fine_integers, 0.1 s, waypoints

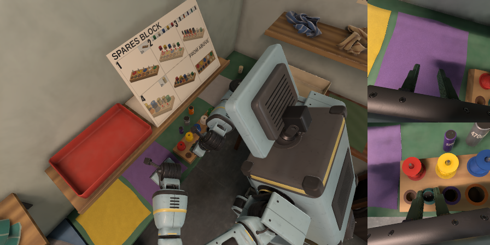R 482 104 48, 50 3 -87, 8 -100 1, 22. L 546 306 83, 50 -5 -86, -8 -100 1, 38. Base. Camera 235 456 969, 35 -41 -84, -82 -57 -6
48207,10418,4766,-30193,-1203,-8059,2167,54648,30599,8342,29980,-1191,8115,3817,0,0,0

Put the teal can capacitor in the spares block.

48215,10428,4702,-30205,-1213,-8042,3161,54590,30534,8341,29982,-1313,8139,3817,-35,0,0
